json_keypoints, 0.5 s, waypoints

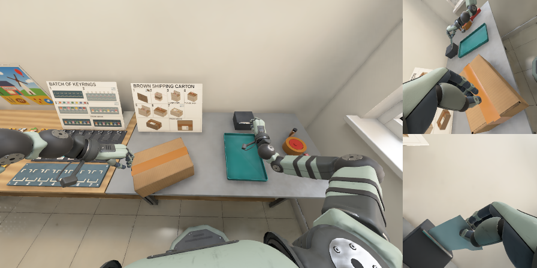R 610 -360 144, 80 -13 -58, 58 -9 81, 0, tips 13 34 103, 17 44 105, 3 44 104, -11 43 102. L 391 226 233, -2 3 -100, -39 92 4, 3, tips 13 -32 105, 17 -48 106, 3 -48 105, -11 -48 102. Base. Head -8 50. Camera 131 -11 674, 64 -9 -76, -14 -99 0
{"right": {"points": [514.3, -345.0, 214.2, 604.7, -359.6, 136.1, 616.3, -361.4, 152.3], "thumb": [13.0, 33.7, 103.2], "index": [17.4, 43.9, 104.9], "middle": [3.2, 44.4, 104.0], "ring": [-10.9, 43.0, 101.6]}, "left": {"points": [393.3, 221.6, 353.4, 386.3, 236.5, 234.0, 395.5, 215.1, 233.0], "thumb": [12.9, -31.7, 104.8], "index": [17.3, -47.6, 105.6], "middle": [3.1, -47.6, 105.3], "ring": [-10.6, -48.2, 102.3]}, "base": [0.0, 0.0, 0.000], "head": [-0.141, 0.867]}

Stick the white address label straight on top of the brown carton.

{"right": {"points": [488.0, -340.4, 255.8, 578.7, -354.8, 177.9, 590.1, -356.6, 194.1], "thumb": [13.6, 36.7, 102.3], "index": [17.4, 40.9, 103.9], "middle": [3.3, 44.0, 103.8]}, "left": {"points": [392.3, 221.9, 353.8, 385.6, 236.7, 234.3, 394.7, 215.1, 233.4], "thumb": [13.0, -31.6, 104.8], "index": [17.3, -48.4, 105.6], "middle": [3.6, -47.4, 105.4], "ring": [-10.7, -47.5, 102.3]}, "base": [0.2, -0.2, 0.000]}
